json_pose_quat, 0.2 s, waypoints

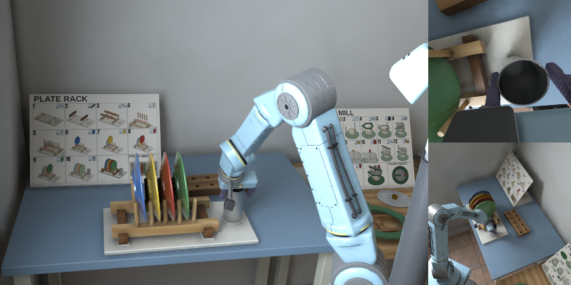R 503 -122 949, 33 -28 -90, -65 -76 -1, 69. Camera -153 886 1638, 52 -75 -40, -80 -59 6
{"arm": {"position": [0.503, -0.122, 0.949], "rotation": [0.074, 0.914, -0.339, 0.209], "gripper": 0.069}}

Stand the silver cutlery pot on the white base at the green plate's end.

{"arm": {"gripper": 0.072}}
